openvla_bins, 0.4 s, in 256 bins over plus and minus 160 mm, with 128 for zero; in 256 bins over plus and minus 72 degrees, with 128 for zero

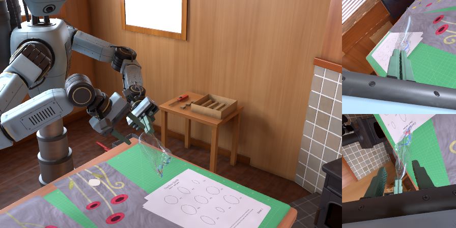R -107 54 1026, 60 55 58, -67 74 -2, 50. L -71 54 1168, 30 57 -77, -69 68 24, 2. Camera 661, 1 -91 -42

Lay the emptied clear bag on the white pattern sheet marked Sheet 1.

142 150 149 128 128 128 79 128 128 128 128 128 128 0
